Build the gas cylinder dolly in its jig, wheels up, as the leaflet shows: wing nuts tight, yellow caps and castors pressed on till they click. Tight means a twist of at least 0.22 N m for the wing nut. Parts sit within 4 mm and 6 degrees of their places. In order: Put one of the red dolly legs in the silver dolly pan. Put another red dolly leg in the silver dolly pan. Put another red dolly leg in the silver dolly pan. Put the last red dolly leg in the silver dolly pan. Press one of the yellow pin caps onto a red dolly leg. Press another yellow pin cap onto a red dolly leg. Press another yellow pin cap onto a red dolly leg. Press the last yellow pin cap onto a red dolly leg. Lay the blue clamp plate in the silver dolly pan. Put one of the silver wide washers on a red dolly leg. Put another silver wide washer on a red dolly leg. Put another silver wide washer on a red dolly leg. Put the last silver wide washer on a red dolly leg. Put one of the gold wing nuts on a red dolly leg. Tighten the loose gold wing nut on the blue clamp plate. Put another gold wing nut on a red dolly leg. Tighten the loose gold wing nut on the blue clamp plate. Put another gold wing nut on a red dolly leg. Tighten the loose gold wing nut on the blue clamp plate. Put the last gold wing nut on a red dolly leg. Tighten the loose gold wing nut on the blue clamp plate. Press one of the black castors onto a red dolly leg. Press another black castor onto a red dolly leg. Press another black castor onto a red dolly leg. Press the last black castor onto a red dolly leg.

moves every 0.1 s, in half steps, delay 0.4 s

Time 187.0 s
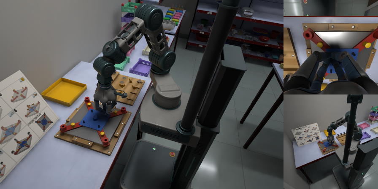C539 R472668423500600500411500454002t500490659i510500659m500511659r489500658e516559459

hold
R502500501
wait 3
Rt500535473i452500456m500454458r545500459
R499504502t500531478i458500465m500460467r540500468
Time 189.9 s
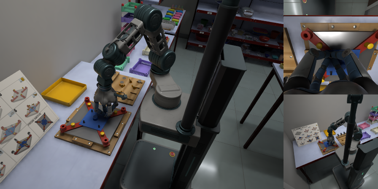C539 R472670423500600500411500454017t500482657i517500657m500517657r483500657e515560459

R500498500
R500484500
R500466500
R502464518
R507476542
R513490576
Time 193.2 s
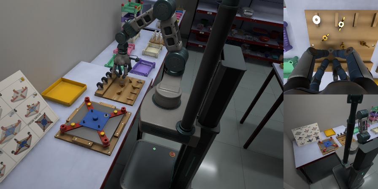C539 R486669510500600500411500454022t500479657i521500657m500521657r480500657e536556490

R500542500
R502546501
R502538501
R500524500
R500510500
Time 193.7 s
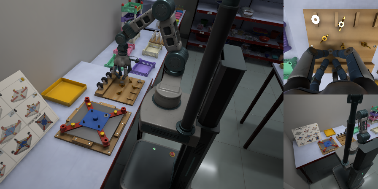C539 R486672510500600500411500454022t500479657i521500657m500521657r480500657e534557491

hold
hold
hold
Rt500505500i496500500m500495500r504500500
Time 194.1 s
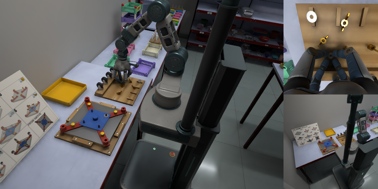C539 R486680510500600500411500454022t500479657i521500657m500521657r480500657e530560493

hold
R498502499t500505500
Rt500505500i496500500m500495500r504500500
R500500500t500505500i496500500m500495500r504500500
Rt500505500i496500500m500495500r504500500
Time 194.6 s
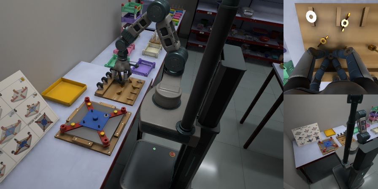C539 R486680510500600500411500454018t500482657i519500657m500519657r481500657e530560493

R500502500t500505500i496500500m500495500r504500500
Rt500505500i496500500m500495500r504500500
Rt500502500i495500500m500500499r505500500
Rt500501499i495500500m500500499r506500500
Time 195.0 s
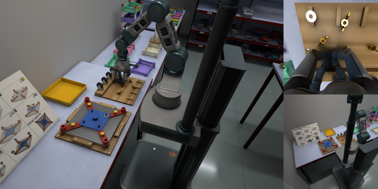C539 R486680510500600500411500454006t500488657i515500657m500513657r486500657e529560493

R500502500i494500499r507500499
Rt500503498i497500498m500497499r504500498
Rt500507497i493500495m500492496r508500495
R501502498t500509496i489500493m500488494r511500493
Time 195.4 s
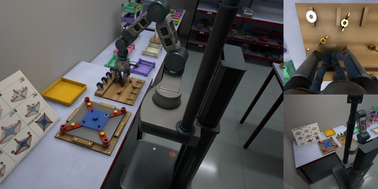C539 R486680510500600500411500454004t500490659i513500658m500512658r488500658e530560493

Ri489500494
hold
hold
hold
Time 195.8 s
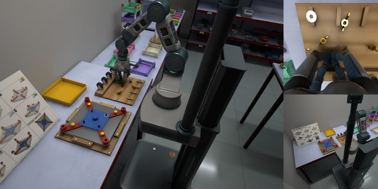C539 R486680510500600500411500454004t500490658i512500658m500512658r489500658e530560493

R500480500t500517490i477500486m500477486r523500485
R499462497t500528481i462500470m500462470r538500469
R491460479t500536470i452500453m500452453r548500452
R481472456
R467482425
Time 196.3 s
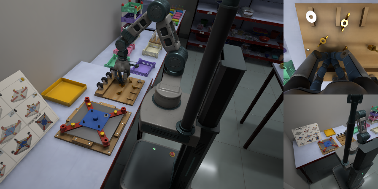C539 R486680510500600500411500454003t500490658i511500658m500512658r489500658e530560493

R457488402
R452492387
R449492383
R451492384
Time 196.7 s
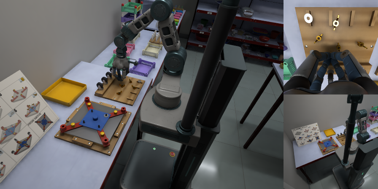C539 R484673504500600500411500454002t500490658i511500657m500511658r490500658e533557489

R451494384e463508462
R452494382
R452494382
R449494383
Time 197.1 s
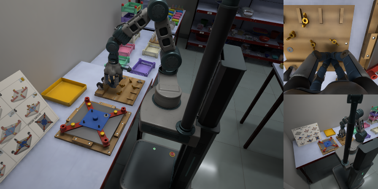C539 R474671481500600500411500454002t500490658i511500657m500511658r490500658e527556482

R448494385
R451492389
R457494397
R466496418
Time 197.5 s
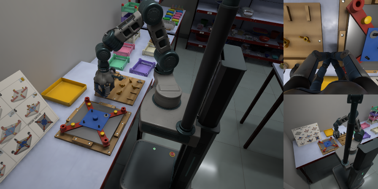C539 R464669457500600501411500454002t500490658i511500657m500511658r490500658e518557473

R477496444
R487498473
R497500492
hold
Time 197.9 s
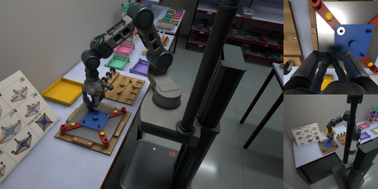C539 R454668434500600500411501454002t500490658i511500657m500511658r490500658e507560463

hold
hold
Rt500535472i454500456m500453456r547500455
R501502503t500530478i459500465m500459465r541500464
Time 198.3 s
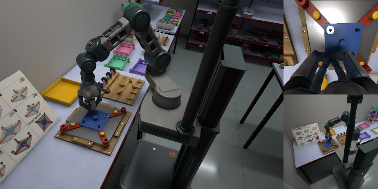C539 R452668429500600500411500454002t500490658i511500657m500511658r490500658e503562459

R501504503t500525483i465500474m500465474r535500473
R501508503t500520487i472500481m500472481r528500480
R500510500t500516491i479500487m500479487r522500486
R500512500t500513493i483500490m500483490r517500490
R500512500t500512494i485500492m500485492r515500491
R500512500t500510495i487500493m500487493r514500493
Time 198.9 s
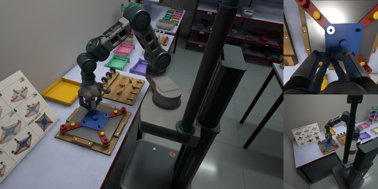C539 R452668429500600500411500454002t500490658i511500657m500511658r490500658e503561460

R500508500r513500493
Rt500509495i488500494m500488494r512500493
R500500500i489500494
hold
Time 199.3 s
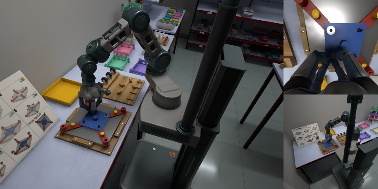C539 R452671429500600500411500454003t500490658i511500658m500512658r489500658e502562459

Rr512500494
hold
hold
hold
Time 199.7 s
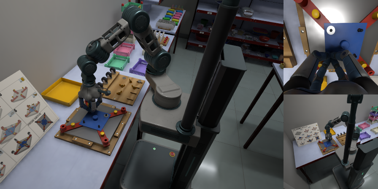C539 R452671429500600500411500454003t500490658i511500658m500512658r489500658e502562459

Rt500508496i490500494m500489494r510500494
R500500500t500502498i496500497m500496497r504500497
Rt500494499i505500499m500505499r495500499
Rt500490500i509500500m500509500r490500500
Rt500490500
Ri506500501
hold
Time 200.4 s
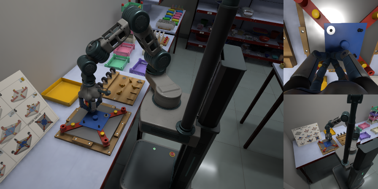C539 R452671429500600500411500454003t500490658i511500657m500512658r489500658e502562459

hold
R500498500
hold
R500490500
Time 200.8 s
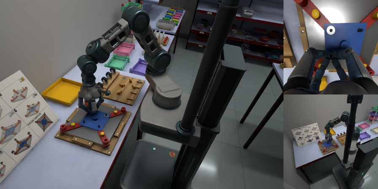C539 R452671429500600500411500454021t500480657i520500657m500520658r480500658e502562459

R500472500
R504460512
R516468541
R531486574
R541498604
